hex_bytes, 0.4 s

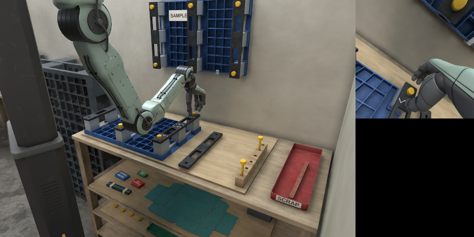R 76 507 1279, 0 100 0, 57 0 82, 56, tips 19 20 149, 31 95 150, 8 94 150, -13 49 80. Base. Camera 1447, -1 40 92, 100 3 0

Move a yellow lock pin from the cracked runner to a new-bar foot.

801803878800800800C7880089980080075180180074D801800800800800800800
